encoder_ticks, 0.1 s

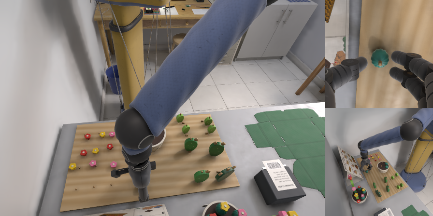R joints 84 38 126 86 58 -3 26, 304 -918 59, 0 0 -100, -48 88 0, 38, tips 0 -31 176, 15 30 178, -15 30 178. Torso joints 894. Base. Camera 411 -1126 740, -15 65 -75, 96 28 4
3003,2485,3482,3026,2703,2014,2345,38,0,-31,176,15,30,178,-15,30,178,894,0,0,2048

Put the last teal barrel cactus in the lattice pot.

2988,2492,3510,3010,2683,2012,2350,38,0,-31,176,15,29,178,-15,30,178,895,0,0,2048
